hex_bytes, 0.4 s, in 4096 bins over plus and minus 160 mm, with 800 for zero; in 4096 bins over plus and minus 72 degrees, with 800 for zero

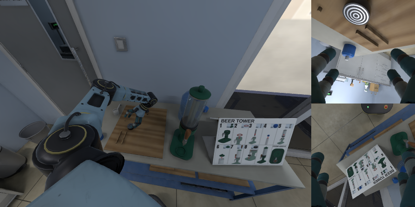R 349 93 23, 0 100 0, -75 0 66, 112, tips 19 -66 131, 19 66 131, -19 66 131, -19 -66 131. L -177 584 452, -66 69 -29, 55 19 -81, 81, tips 19 49 131, 19 -48 131, -19 -48 131, -19 48 131. Base. Head 41 42. Camera 706, 0 68 74, 100 0 0

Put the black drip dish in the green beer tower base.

7FE80580080080080000080080080080080080080080080080080080089774F8F58067C98E145A800800800800800800800800800800800800800800800800800
